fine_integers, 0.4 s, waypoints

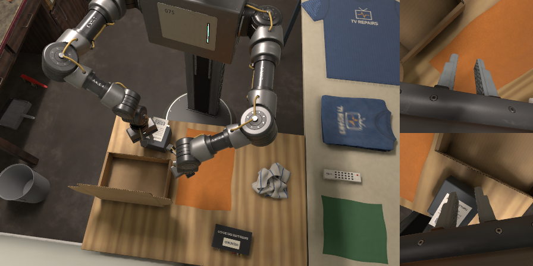R 485 -68 173, 11 13 -99, 76 -66 0, 28. L 547 120 173, -12 -13 -98, -76 66 0, 28. Base. Camera 821 271 1295, -37 -12 -92, -32 95 1
48459,-6847,17333,-27842,-12710,-2415,2761,54683,11983,17279,12361,-27062,1060,2773,0,0,0

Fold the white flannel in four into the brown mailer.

48289,-6926,17401,-27835,-12703,-2512,2761,54546,11908,17364,12253,-27128,1070,2773,4964,321,1325
